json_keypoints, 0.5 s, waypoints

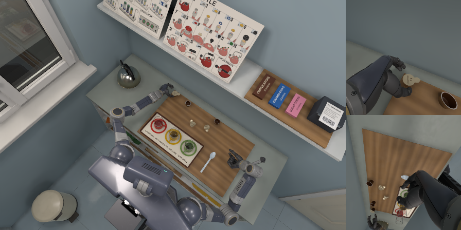R 543 -242 1030, 40 85 -34, -15 -31 -94, 13, tips 15 27 124, 15 67 125, 7 43 74, -10 40 66, -21 39 60. L 732 366 895, 50 -48 -72, -74 -67 -6, 61, tips 15 -9 124, 24 -85 126, 7 -84 125, -10 -41 66, -22 -39 59. Base. Camera -9 -112 2347, 36 22 -91, 61 -79 5
{"right": {"points": [495.5, -344.6, 1071.0, 545.4, -237.2, 1045.4, 540.5, -247.4, 1014.4], "thumb": [15.0, 26.9, 124.3], "index": [15.4, 66.5, 125.3], "middle": [6.6, 43.2, 73.9], "ring": [-9.8, 40.1, 66.2], "little": [-20.9, 39.4, 59.7]}, "left": {"points": [672.3, 424.6, 981.6, 701.8, 339.5, 892.6, 761.8, 393.3, 897.8], "thumb": [14.7, -8.8, 124.0], "index": [24.0, -84.7, 125.6], "middle": [6.5, -84.3, 125.2], "ring": [-10.0, -40.6, 65.5], "little": [-21.6, -39.4, 59.3]}, "base": [0.0, 0.0, 0.000]}

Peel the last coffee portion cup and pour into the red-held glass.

{"right": {"thumb": [15.0, 26.6, 124.3], "index": [15.2, 66.7, 125.2], "middle": [6.5, 43.0, 73.7], "ring": [-9.9, 40.2, 65.5], "little": [-21.1, 39.4, 59.5]}, "left": {"points": [669.5, 437.2, 975.3, 702.7, 352.2, 887.5, 761.0, 408.2, 892.7], "thumb": [14.6, -8.9, 124.0], "index": [24.0, -84.6, 125.6], "middle": [6.6, -84.2, 125.3], "ring": [-10.0, -40.5, 64.9], "little": [-21.4, -39.4, 59.0]}, "base": [-0.1, 0.0, 0.000]}
